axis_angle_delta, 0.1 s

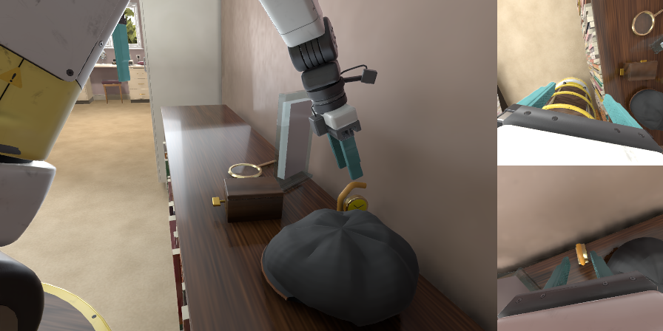R 580 -527 147, 11 -41 -91, -96 -29 1, 48. L 513 -18 323, 0 0 -100, 0 -100 0, 110. Camera -6 -387 384, 91 12 -39, 14 -99 3

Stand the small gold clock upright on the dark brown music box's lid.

right position: 0.0 0.0 -0.3; rotation: -0.28 -0.59 -0.76 0.7
left position: 0.0 0.0 0.0; rotation: -0.75 -0.66 0.01 0.1
